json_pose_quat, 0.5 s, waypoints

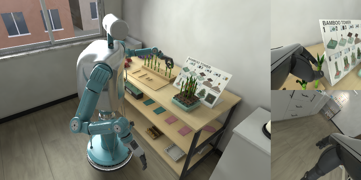R 324 -502 58, 0 -1 -100, 82 -58 0, 96, tips 15 -12 123, 21 106 124, 4 106 125. L 519 443 152, 36 -61 -70, -86 -51 0, 7, tips 15 -32 124, 15 -63 125, 6 -44 74. Base. Camera 372 -1024 879, -10 81 -57, 99 14 2
{"right": {"position": [0.324, -0.502, 0.058], "rotation": [0.002, 0.888, 0.459, -0.003], "gripper": 0.096, "thumb": [0.015, -0.012, 0.123], "index": [0.021, 0.106, 0.124], "middle": [0.004, 0.106, 0.125]}, "left": {"position": [0.519, 0.443, 0.152], "rotation": [0.191, 0.801, -0.457, 0.335], "gripper": 0.007, "thumb": [0.015, -0.032, 0.124], "index": [0.015, -0.063, 0.125], "middle": [0.006, -0.044, 0.074]}, "base": [0.000, 0.000, 0.000]}

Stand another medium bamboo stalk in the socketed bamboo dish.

{"left": {"gripper": 0.000, "thumb": [0.015, -0.037, 0.124], "index": [0.016, -0.056, 0.125]}}
